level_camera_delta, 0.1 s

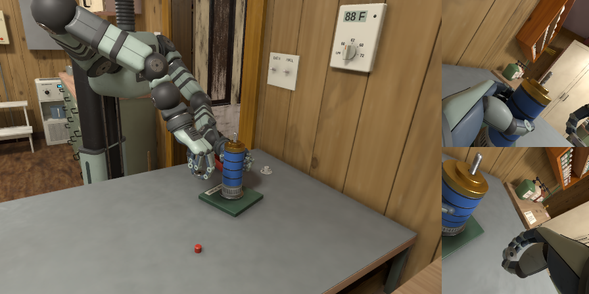R -38 329 652, 0 100 0, 81 0 -58, 22, tips 12 22 104, 20 57 105, 5 57 105, -8 36 47. L 53 345 764, -19 3 -98, -98 1 19, 52, tips 13 -6 105, 17 -71 105, 4 -71 105, -10 -69 102. Base. Camera 470, 2 37 93, 100 -4 0

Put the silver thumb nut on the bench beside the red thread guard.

R478540474500510500485t501516496i499491498m500493498r500500500 L500500500500500500485t501480498i501510500m499505500r501503499 B500500500
